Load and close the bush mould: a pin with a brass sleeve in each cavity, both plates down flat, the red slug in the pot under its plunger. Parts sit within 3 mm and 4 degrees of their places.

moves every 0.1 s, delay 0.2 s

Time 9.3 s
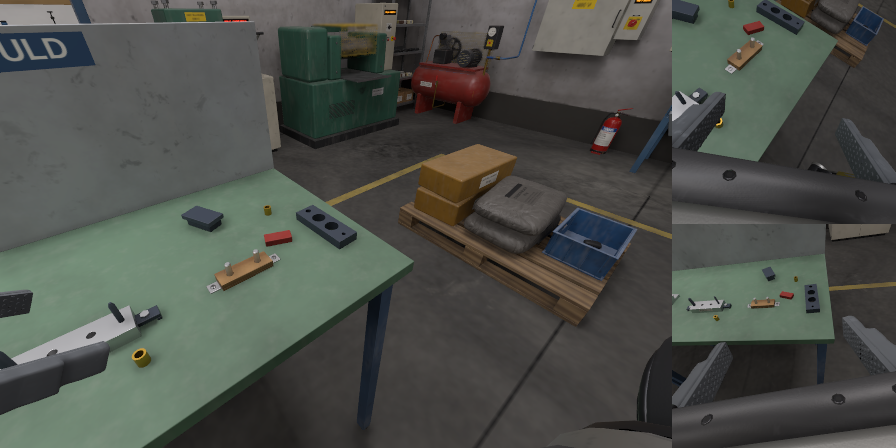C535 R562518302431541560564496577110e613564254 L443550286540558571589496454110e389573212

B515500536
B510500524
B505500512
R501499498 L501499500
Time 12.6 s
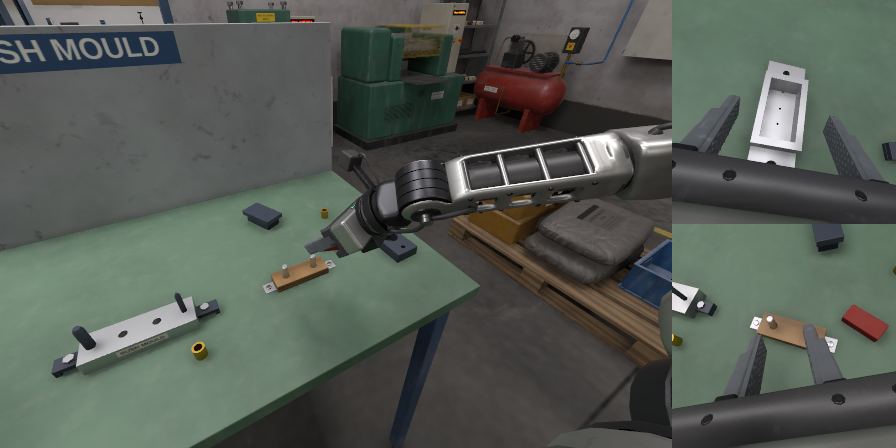C535 R487581348437568538552500586038e588524318 L358591291471564571593500537084e396581188

R490513502
R496507501
hold
hold
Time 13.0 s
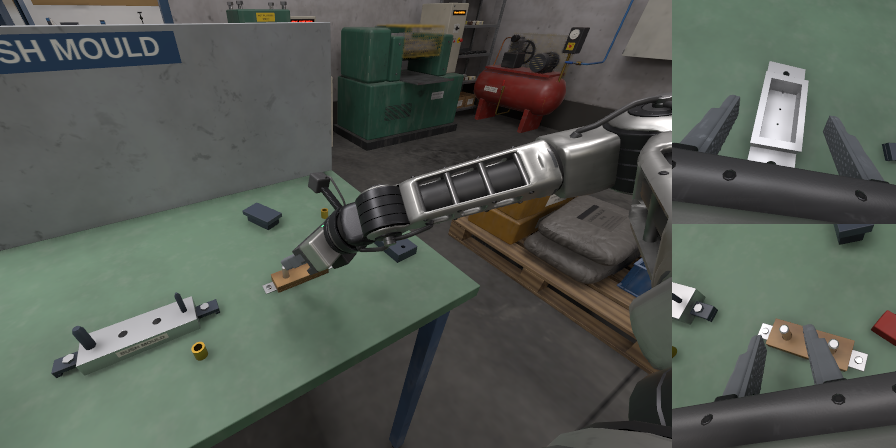C535 R479589349437568537551500586038e581526322 L358591291471564571593500537084e396581188

hold
R498503501
R495507502
R492511504
R490514506
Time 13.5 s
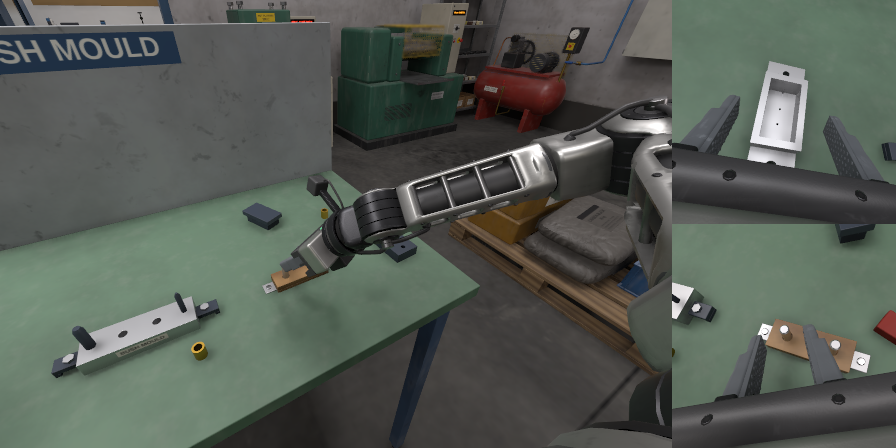C535 R479590349437568537551500586038e580527323 L358591291471564571593500537084e396581188

R490515505
R492512504
R493509504
R495507503
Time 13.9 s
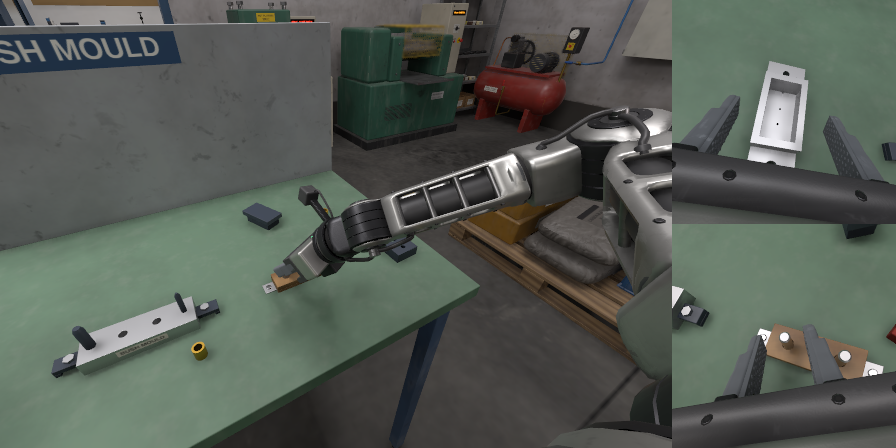C535 R475596351437568537551500586038e575530326 L358591291471564571593500537084e396581188

R498504501
R500501501
hold
R500500500500500500462
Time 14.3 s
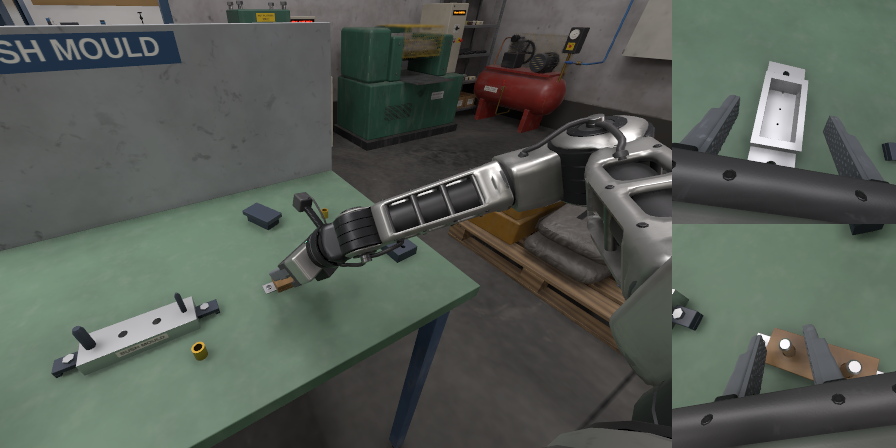C535 R473598352437568537551500586038e573532326 L358591291471564571593500537084e396581188

hold
hold
hold
hold
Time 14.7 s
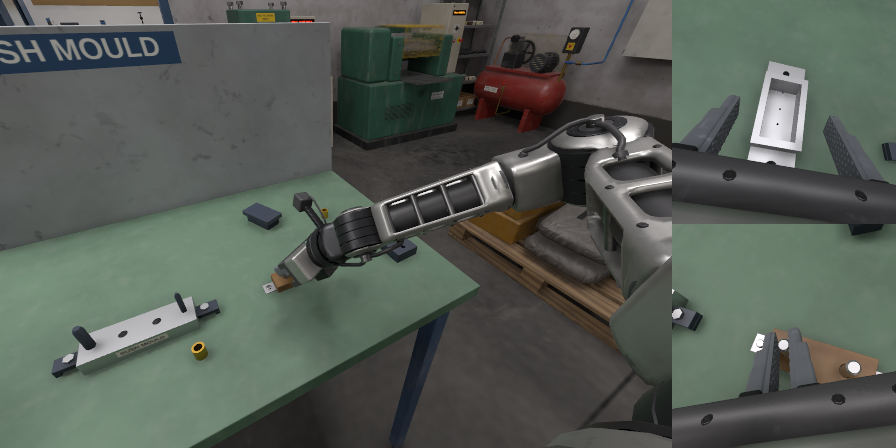C535 R473598352437568537551500586010e573532326 L358591291471564571593500537084e396581188

hold
R500494500
R500488500
R497482498
R493477496500499500500e498483500
R486469492
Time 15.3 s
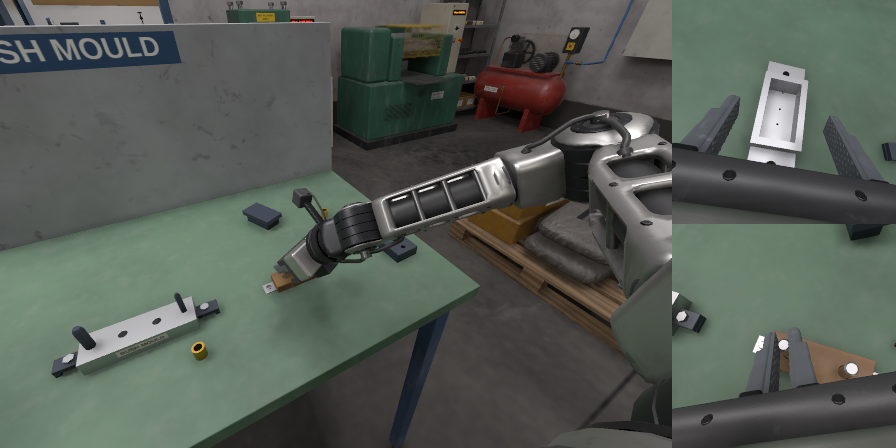C535 R473595352437568537551500586010e574529326 L358591291471564571593500537084e396581188

R479464488500499499500
R470468482500498499500
R462475478500497500500e466484507
R457484476500497501500e459488507 L500501500
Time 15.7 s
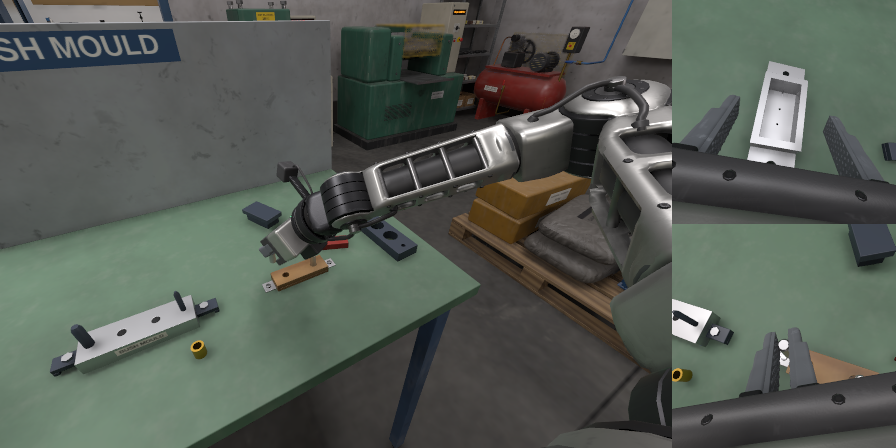C535 R465580348437568536550500587010e567520328 L358590291471564571593500537084e396581188

R455492475500497501500e455494506
R455498474500497500500e454500504
R454499474500497500500e451500500
R454501474500497500500e452501497
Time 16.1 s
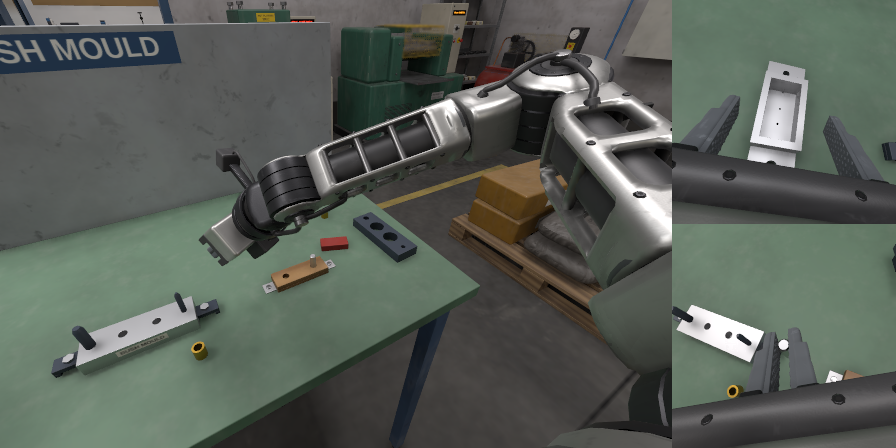C535 R446575337435568533545500589010e547518330 L358591291471564571593500537084e396581188

R456502474500497501500e454503494
R460506476500497501500
R465511480
R473519484500498500500
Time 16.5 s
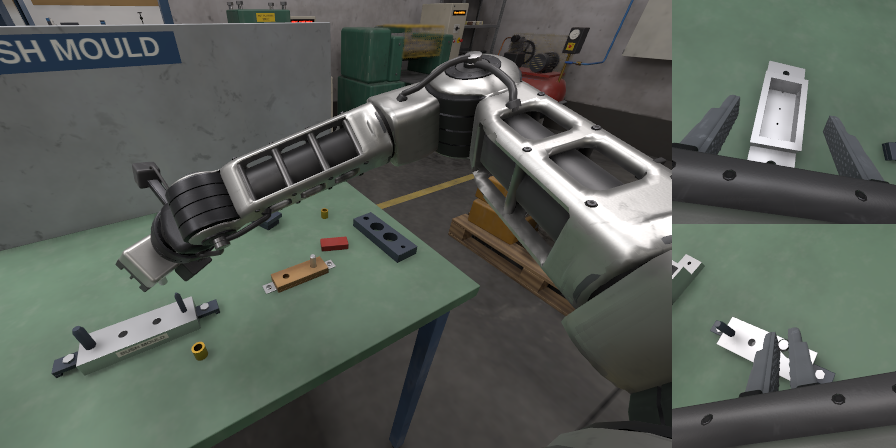C535 R426576325434568530541500591010e527519328 L358591291471564571593500537084e396581188

R480526488
R486525492e484515495
R492521495
R496514498
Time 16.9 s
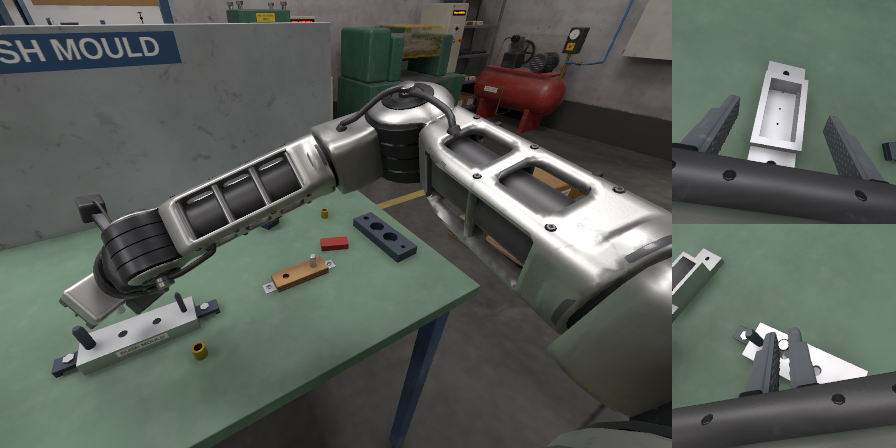C535 R415585319433569529539500592010e516526325 L358591291471564571593500537084e396581188

R499508499
R500504500
R501503500
hold
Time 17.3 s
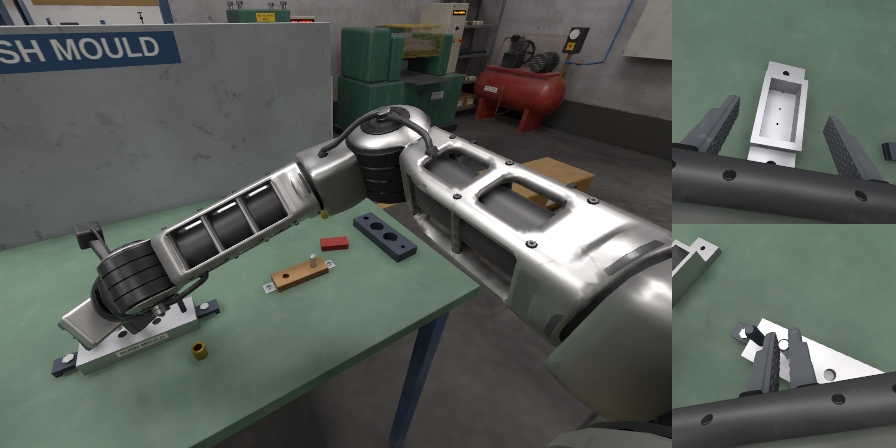C535 R413591318433568529539500592010e514529324 L358591291471564571593500537084e396581188

hold
R500500500
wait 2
R500502500500499500500
R500505500
R500506501
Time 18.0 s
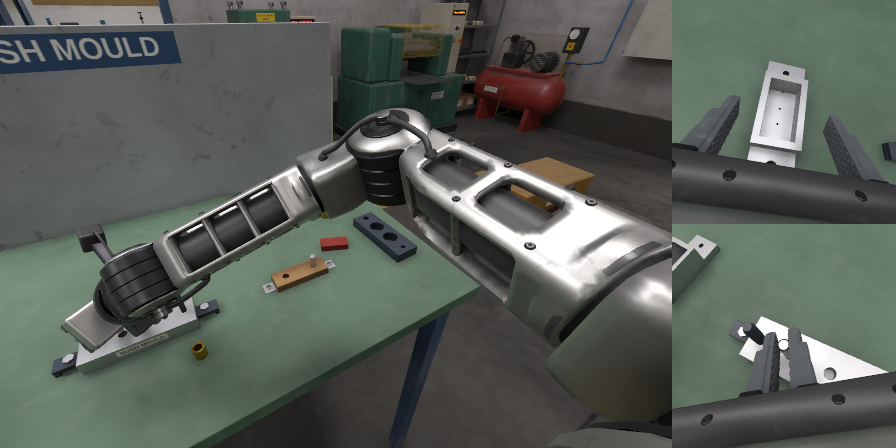C535 R413591318433569528539500592010e514530324 L358591291471564571593500537084e396581188

R500507501
R500508500
R500509500
R500508500
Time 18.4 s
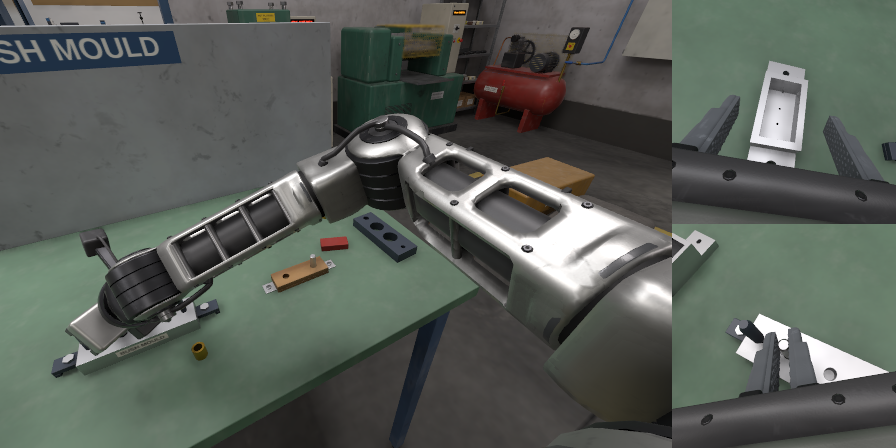C535 R413594318433569528539500592010e514532324 L358591291471564571593500537084e396581188

R500506500
R500504500
hold
hold
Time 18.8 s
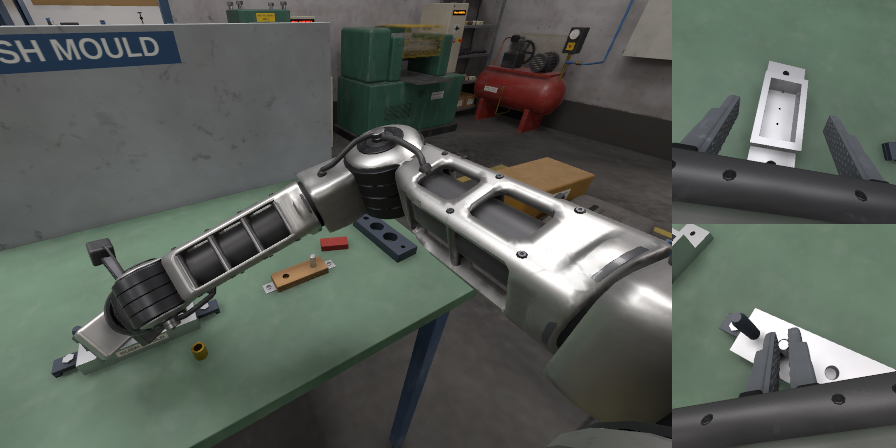C535 R413597318433568528539500592010e514534324 L358591291471564571593500537084e396581188

R500501500500500500511
hold
hold
hold
